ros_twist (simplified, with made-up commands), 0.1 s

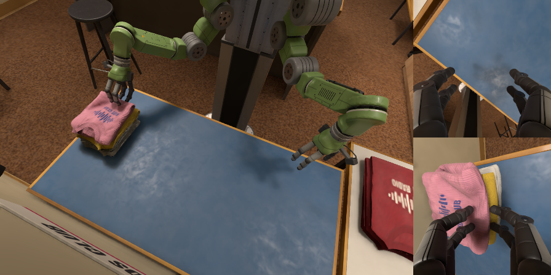R 448 -391 937, 49 -2 -87, -87 4 -49, 29, tips 18 -23 147, 18 22 147, -18 23 147, -18 -22 147. L 404 391 990, 5 -5 -100, 71 -70 7, 100, tips 18 58 147, 18 -58 147, -18 -58 147, -18 58 147. Base. Camera 861 155 1615, -50 -17 -85, -41 91 6

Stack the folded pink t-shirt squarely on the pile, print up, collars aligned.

right_twist: {linear: {x: -0.017, y: 0.002, z: 0.018}, angular: {x: 0.03, y: 0.11, z: -0.09}}
right_gripper: {position: 0.034}
right_thumb: {thumb_x: 0.000, thumb_y: 0.013, thumb_z: -0.001}
right_index: {index_x: 0.000, index_y: -0.015, index_z: 0.000}
right_middle: {middle_x: 0.000, middle_y: -0.014, middle_z: -0.001}
right_ring: {ring_x: 0.000, ring_y: 0.019, ring_z: -0.001}
left_twist: {linear: {x: 0.000, y: 0.000, z: 0.000}, angular: {x: 0.00, y: 0.00, z: 0.00}}
left_gripper: {position: 0.100}
left_thumb: {thumb_x: 0.000, thumb_y: 0.000, thumb_z: 0.000}
left_index: {index_x: 0.000, index_y: 0.000, index_z: 0.000}
left_middle: {middle_x: 0.000, middle_y: 0.000, middle_z: 0.000}
left_ring: {ring_x: 0.000, ring_y: 0.000, ring_z: 0.000}
cmd_vel: {linear: {x: 0.000, y: 0.000}, angular: {z: 0.00}}
